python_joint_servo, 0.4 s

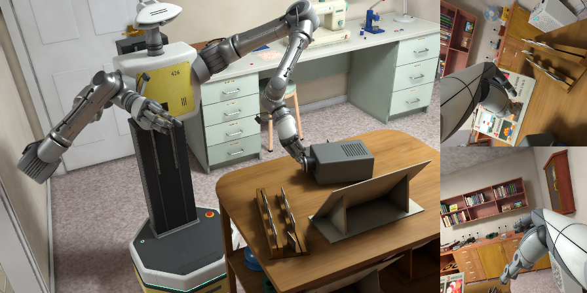R joints 51 58 -10 139 -144 82 -78, 572 -137 413, 63 63 -46, 78 -46 43, 104, tips 9 -10 133, 25 112 135, 7 113 135, -11 113 131. L joints 110 72 -118 122 -141 48 -121, 609 276 158, 34 38 -86, -83 55 -10, 7, tips 16 -34 134, 17 -67 136, 7 -47 80, -11 -43 71. Torso joints 674. Base. Camera 1604 -479 955, -78 36 -51, 46 88 -8
right.servo_j([0.896, 1.011, -0.181, 2.426, -2.520, 1.440, -1.358])
right.gripper.move(0.104)
right.move_thumb(0.009, -0.010, 0.133)
right.move_index(0.025, 0.112, 0.135)
right.move_middle(0.007, 0.113, 0.135)
right.move_ring(-0.011, 0.113, 0.131)
left.servo_j([1.923, 1.261, -2.056, 2.134, -2.457, 0.836, -2.118])
left.gripper.move(0.007)
left.move_thumb(0.016, -0.034, 0.134)
left.move_index(0.017, -0.067, 0.136)
left.move_middle(0.007, -0.047, 0.080)
left.move_ring(-0.011, -0.043, 0.071)
torso.move(0.674)
base.move(0.000, 0.000, 0.000)

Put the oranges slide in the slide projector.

left.servo_j([1.946, 1.192, -2.099, 2.028, -2.476, 0.527, -2.270])
left.move_index(0.017, -0.067, 0.135)
